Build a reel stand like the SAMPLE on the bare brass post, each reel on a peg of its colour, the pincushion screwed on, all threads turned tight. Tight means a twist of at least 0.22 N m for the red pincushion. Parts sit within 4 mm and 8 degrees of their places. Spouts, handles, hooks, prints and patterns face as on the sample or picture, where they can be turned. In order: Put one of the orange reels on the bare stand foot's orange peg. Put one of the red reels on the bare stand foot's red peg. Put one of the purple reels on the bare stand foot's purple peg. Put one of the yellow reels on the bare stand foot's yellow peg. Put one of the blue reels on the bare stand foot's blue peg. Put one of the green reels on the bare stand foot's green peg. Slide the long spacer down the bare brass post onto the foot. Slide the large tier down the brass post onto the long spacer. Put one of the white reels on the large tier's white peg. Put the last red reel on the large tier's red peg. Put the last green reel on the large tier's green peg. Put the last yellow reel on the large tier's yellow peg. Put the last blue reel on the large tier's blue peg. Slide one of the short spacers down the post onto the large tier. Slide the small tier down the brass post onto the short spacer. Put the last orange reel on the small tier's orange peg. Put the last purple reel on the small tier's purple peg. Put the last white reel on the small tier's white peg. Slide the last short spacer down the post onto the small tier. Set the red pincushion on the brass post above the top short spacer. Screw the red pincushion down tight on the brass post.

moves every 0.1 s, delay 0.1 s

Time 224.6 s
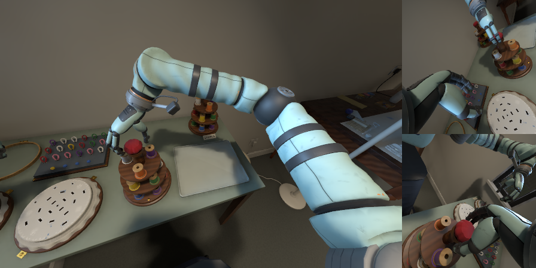C546 R461570306500600500428500431053t513506605i520572605m505572606e547538314 L404557280501600500474500404039t512487604i520435605m505435605e377521187 E480531

R501498499501480500500t500504500i500495500m500494500
R501499499501493500500t500504500i500495500m500494500
R502499499t500504500i500495500m500497500
Ri499498500m500497499
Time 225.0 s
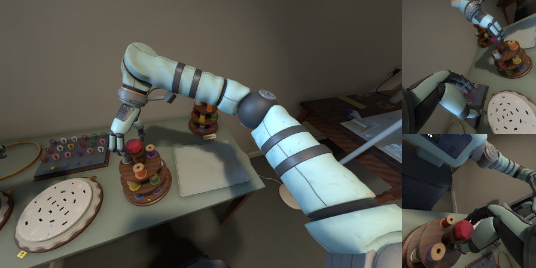C545 R461570306499600500456500410043t513510605i520567606m505566606e539539313 L404558280501600500474500404039t512487604i520435605m505435605e378521187 E480531

R502499500500503499500t501513498i499495499m500493498
R502499500500514499500t501521496i499490498m500489496
R502498499500526500500t502523495i499489498m500488496
R502498499500537500500t502524495i499487498m500486496
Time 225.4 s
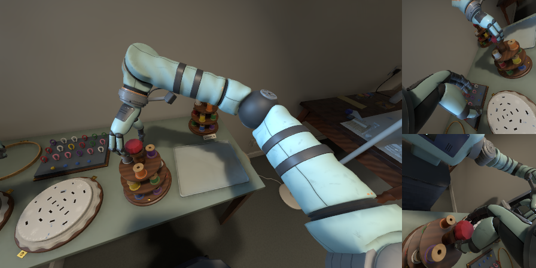C545 R461570306500600500443500418040t513512604i520565605m505565605e544539314 L404558280501600500474500404039t512487604i520435605m505435605e378521187 E480531

R502498500500545500500
R502498499501548501500
R502498499501549501500i498488498
R502498499500548501500
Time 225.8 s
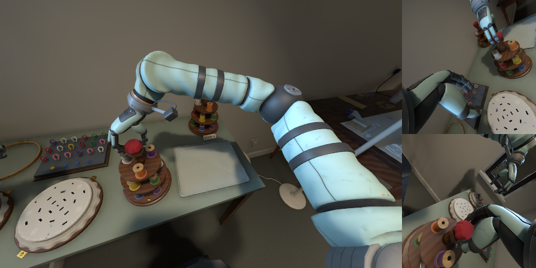C545 R461570306501600501404501472039t512513605i521565605m506565605e556531314 L404557280501600500474500404039t512487604i520435605m505435605e377521187 E480531

R502498499499548500500
R502498499499548500500
R501498499500549501500
R501498498501549500500
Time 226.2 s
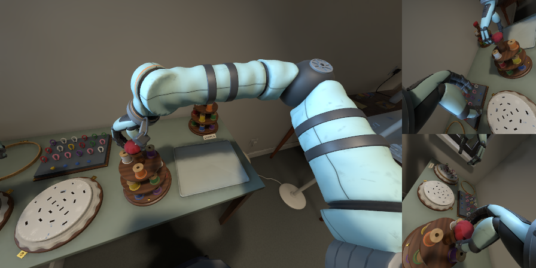C545 R461570306501600499410501543039t512513605i521565605m506565605e554516310 L404558280501600500474500404039t512487604i520435605m505435605e377521187 E480531

R501498498501549500500t504524495
R501498499500549500500e460465475
R501498499500548500500
R501498499501548500500
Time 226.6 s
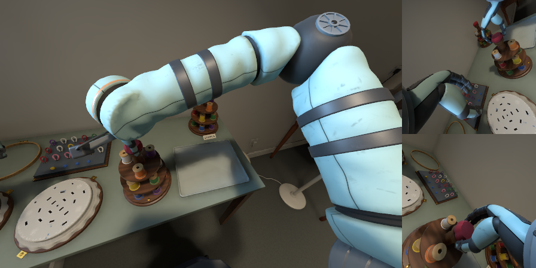C545 R461570306500600499462501593039t512512605i521565605m506564605e538501300 L404557280501600500474500404039t512487604i520435605m505435605e377521187 E480531

R501498499501548499500
R500498499501542499500
R500498499501533500500t503519497i499491499m499490498
R501498499501518500500t501506500i500497500m500497500
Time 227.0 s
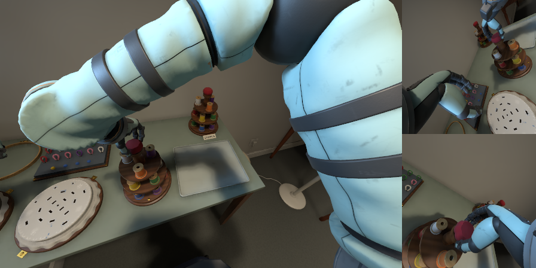C545 R462570306500600500521500598039t512512605i521565605m506564605e525495289 L404558280501600500474500404039t512487604i520435605m505435605e377521187 E480531

R501498499500504500500t501499500i500501500m501500500
R501498499500497500500t501499500i500501500m501501500
R501499499500492500500t501498500i500502500m500501500
R501499499500482500500t500498500i500502500m500502500
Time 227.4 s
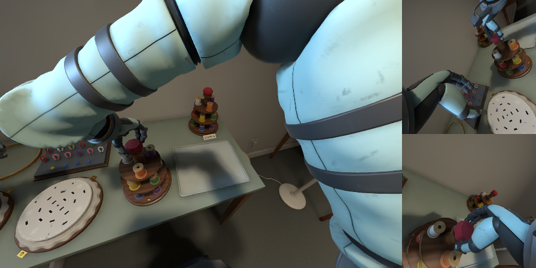C545 R462570306500600500532500595043t513510605i521567605m506567606e522494287 L404557280501600500474500404039t512487604i520435605m505435605e377521187 E480531

R501499499500470500500t500495500i500505500m500505500
R501498500500458501500i499505500m500507499
R502499500500450501500m500505499
R502499500500447500500t500499500m500502500
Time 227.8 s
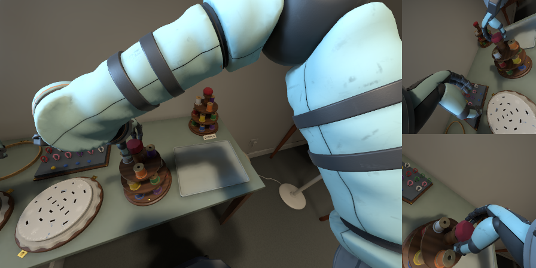C545 R461570306500600500490500600052t513506605i521571606m506571606e532497295 L404558280501600500474500404039t512487604i520435605m505435605e378521188 E480531

R502499500500447500500
R501499499499447501500m500499500
R501499499499447501500
R501498500500447501500t500501500
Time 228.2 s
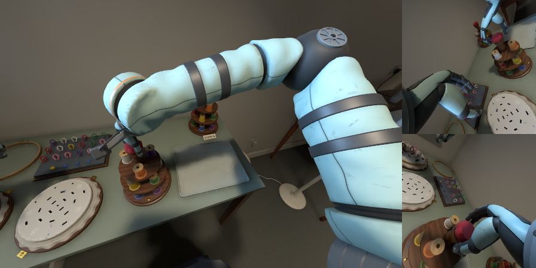C545 R461570305501600500421501561055t513505605i520572606m506573605e551512309 L404557280501600500474500404039t512487604i520435605m505435605e377521187 E480531

R501498500500446501500
R501499500499446500500
R501500500499447500500
R501499500499447501500
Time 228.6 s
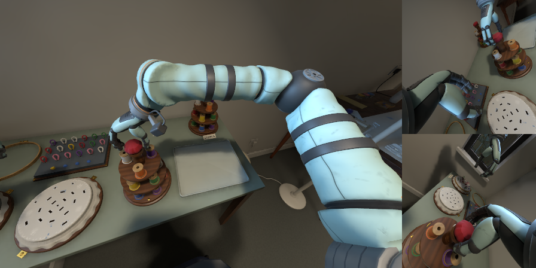C545 R461570306501600501403501475054t513506605i520572606m506573605e555532315 L404557280501600500474500404039t512487604i520435605m505435605e377521187 E480531

R501499499500448501500t500501500i500498500m500497500
R501499498500454500500t500503500i500496500m500495500
R501499498500463500500i500496500m500495500
R501498499500479500500t500504500i500495500m500495500
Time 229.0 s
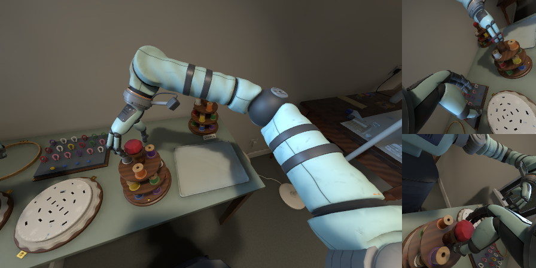C546 R462570306500600500439500420051t513507605i520571606m506570605e544538314 L404557280501600500474500404039t512487604i520435605m505435605e377521187 E480531

Ri500495500m500495500
R502499499501499500500t500504500i500495500m500495500
R502499499501500500500t500504500i500500499m500501500
R502499500501503500500i500498499m500498499
